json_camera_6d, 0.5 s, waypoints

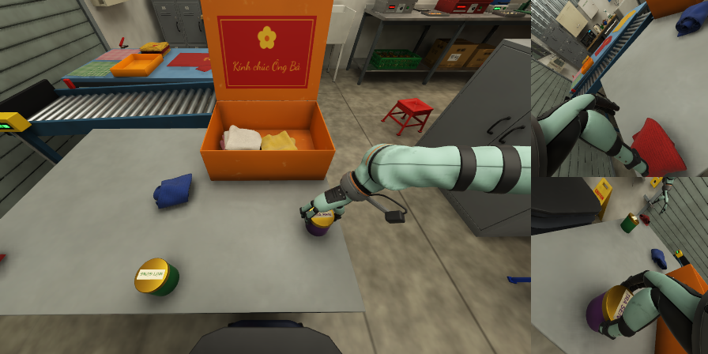R 144 107 457, 9 63 77, -100 6 6, 55, tips 13 8 104, 18 75 105, 3 76 105. L -675 148 313, 0 64 77, 4 77 -64, 81, tips 13 11 103, 18 -89 104, 3 -90 105. Base. Head 0 36. Camera 474, 0 -64 -77
{"right": {"position": [0.144, 0.107, 0.457], "rotation": [0.006, 0.771, -0.636, -0.996, 0.060, 0.064], "gripper": 0.055, "thumb": [0.013, 0.008, 0.104], "index": [0.018, 0.075, 0.105], "middle": [0.003, 0.076, 0.105]}, "left": {"position": [-0.675, 0.148, 0.313], "rotation": [0.999, -0.030, 0.026, 0.040, 0.769, -0.638], "gripper": 0.081, "thumb": [0.013, 0.011, 0.103], "index": [0.018, -0.089, 0.104], "middle": [0.003, -0.090, 0.105]}, "base": [0.000, 0.000, 0.000], "head": [0.001, 0.621]}

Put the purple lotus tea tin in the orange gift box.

{"right": {"position": [0.143, 0.074, 0.422], "rotation": [0.005, 0.771, -0.636, -0.996, 0.061, 0.065], "gripper": 0.040, "thumb": [0.013, 0.021, 0.103], "index": [0.018, 0.067, 0.105], "middle": [0.004, 0.070, 0.105]}, "left": {"position": [-0.675, 0.148, 0.313], "rotation": [0.999, -0.029, 0.029, 0.041, 0.769, -0.638], "gripper": 0.081, "thumb": [0.013, 0.010, 0.103], "index": [0.018, -0.089, 0.105], "middle": [0.003, -0.090, 0.105]}, "base": [0.000, 0.000, 0.000], "head": [0.001, 0.621]}
